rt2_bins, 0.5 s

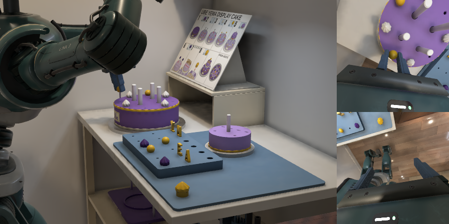R 231 -260 375, 0 0 -100, 0 -100 0, 110. L 431 488 145, 24 9 -97, 32 -95 -1, 23. Base. Camera -88 -1372 557, 35 90 -26, 93 -36 -1

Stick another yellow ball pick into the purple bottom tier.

0 128 128 128 128 128 128 0 127 127 117 130 127 130 255 128 128 128
